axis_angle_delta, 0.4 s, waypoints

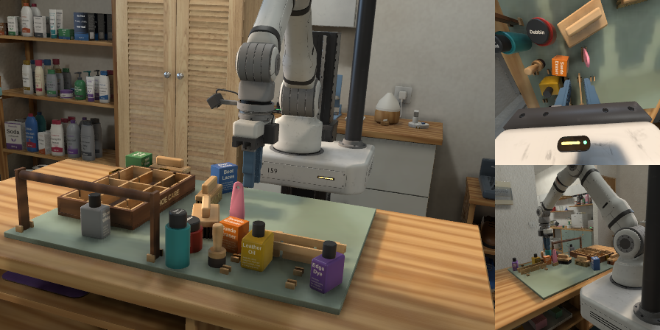R 624 38 146, -1 0 -100, -100 3 1, 25. Base. Camera 1525 320 440, -92 -30 -27, -32 95 5

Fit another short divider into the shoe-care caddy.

position: 3.9 10.0 -4.7; rotation: 0.85 -0.51 0.08 0.4
